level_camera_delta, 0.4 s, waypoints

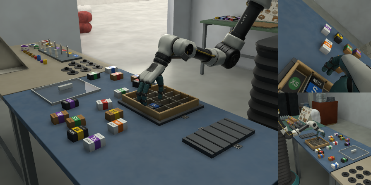R 41 434 1001, 0 100 -1, -78 -1 -62, 67, tips 15 5 125, 24 87 126, 7 87 126, -10 41 57, -22 41 51. Base. Camera 499, -1 38 93, 100 2 0

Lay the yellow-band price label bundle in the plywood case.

R374490471500497499504t500499500i500502500m500503500r500499508l501499507 B500500500
